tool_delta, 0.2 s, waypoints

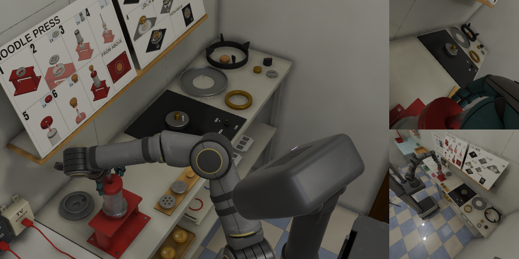R -232 960 811, 0 100 0, 47 0 88, 68, tips 13 -2 104, 17 79 105, 3 79 105. Base. Camera 1186, 0 69 73, 100 0 0

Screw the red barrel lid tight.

R500499500500500437507t499496500i500503500m500503500 B500500500
